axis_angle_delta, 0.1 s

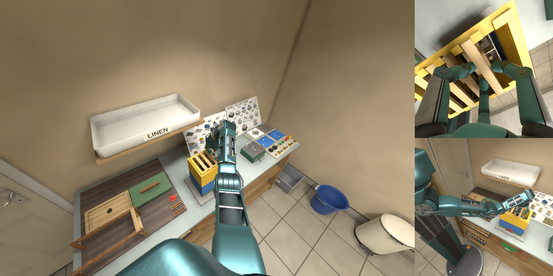R 431 490 1120, 12 1 -99, 49 -87 5, 29, tips 0 -24 153, 21 12 153, -18 10 151. Base. Head 55 42. Camera 78 69 1741, 43 61 -67, 82 -57 0

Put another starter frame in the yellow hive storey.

position: -0.3 -0.3 0.3; rotation: -0.74 0.41 -0.53 0.2; gripper: 4.2; thumb: 0.0 -0.3 -0.1; index: 0.2 0.1 0.0; middle: -1.4 0.8 0.3
base: 0.0 0.0 0.0
